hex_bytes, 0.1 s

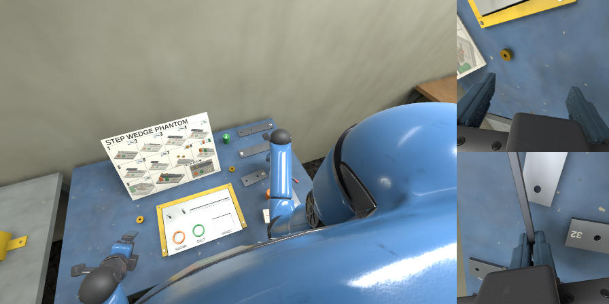R 226 768 455, 16 98 10, -74 18 -65, 8. L -332 707 87, -23 88 42, -18 39 -90, 94. Base. Head -29 56. Camera 832, 0 83 56, 100 0 0

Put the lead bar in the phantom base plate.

7D58777B688A7E7742FFF800800800800800800000800800800800800
